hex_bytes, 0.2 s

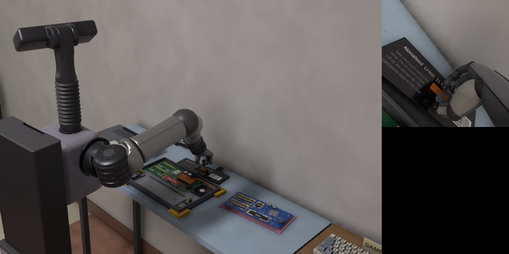R 71 973 1678, -4 100 1, 65 2 76, 10, tips 14 23 91, 15 56 91, 5 36 62, -8 34 55. Base. Camera 991, 1 43 90, 100 -3 0

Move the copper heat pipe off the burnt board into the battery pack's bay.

7ED7C373380F84898CDE0800800800800800800800800800800800800800800800
